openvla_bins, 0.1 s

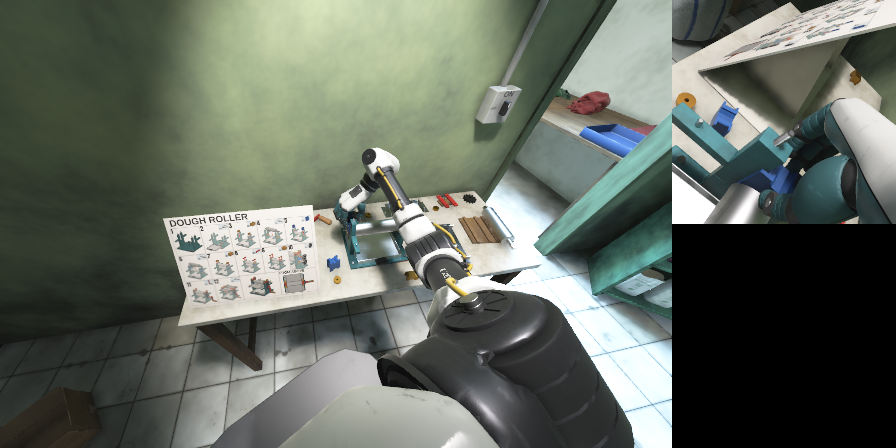R 52 -6 784, -1 70 72, -94 24 -26, 20, tips 17 28 126, 21 65 127, 3 62 126, -13 75 122, -27 77 110. Base. Head -34 47. Camera 720, 0 -68 -73

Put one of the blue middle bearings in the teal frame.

128 128 128 128 128 128 76 128 125 128 128 131 128 128 132 128 128 132 128 128 132 128 128 128 128 128 128
